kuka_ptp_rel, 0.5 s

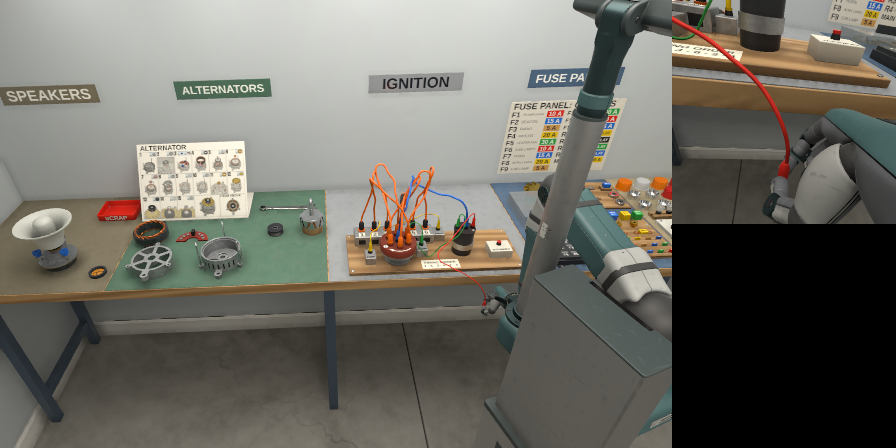R joints -80 68 121 -56 45, 105 474 795, -37 37 -85, 70 72 0, 0, tips 18 35 106, 19 56 108, 7 45 62. Torso joints 745. Base. Camera -701 -343 1895, 28 76 -58, 93 -36 -2

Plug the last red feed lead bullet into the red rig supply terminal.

PTP_REL {A1 4.91, A2 -19.20, A3 10.22, A4 7.45, A5 -0.36}
GRIP(0.5)
